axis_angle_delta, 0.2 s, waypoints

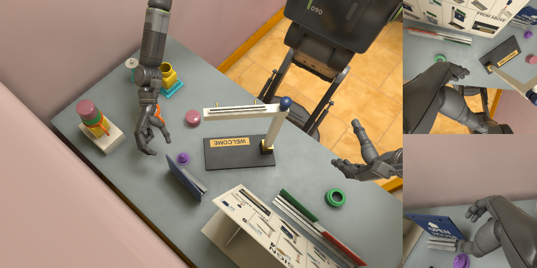R 626 -222 933, 16 81 -57, 98 -20 -1, 45, tips 15 17 124, 24 77 125, 6 77 125, -10 40 66, -21 39 60. L 423 216 1165, -55 -70 -45, -45 -20 87, 96, tips 15 12 123, 21 -106 124, 4 -106 125, -13 -107 122, -28 -104 102. Base. Camera 852 111 1826, -34 -26 -90, -59 81 0

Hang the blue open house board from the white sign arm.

right position: 1.1 0.6 -1.5; rotation: 0.97 -0.14 -0.20 2.5; thumb: 0.0 0.0 0.0; middle: 0.0 0.0 0.0; ring: 0.0 0.0 0.0; little: 0.0 0.0 0.0
left position: 0.0 0.0 0.0; rotation: -0.91 0.41 -0.02 0.1
base: 0.0 0.0 0.0
